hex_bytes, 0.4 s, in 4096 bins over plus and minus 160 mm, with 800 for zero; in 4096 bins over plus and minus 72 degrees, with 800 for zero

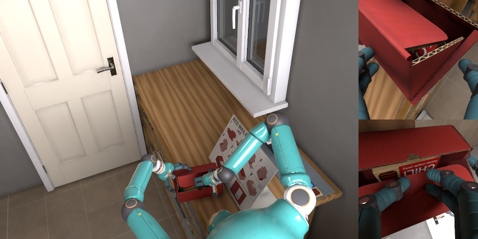R 3 1271 1048, -45 76 47, -89 -31 -35, 22, tips 0 -20 146, 12 19 147, -12 18 147. L -101 1299 1099, 56 80 20, -61 56 -57, 117, tips 0 67 146, 12 -68 146, -12 -65 146. Base. Camera 1389, -5 64 77, 100 8 0

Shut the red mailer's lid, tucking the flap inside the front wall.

8687D984A8097F5805D4480080B7FE80080080080080080081F8378258008008001B88008008008008167F5800800800800800800
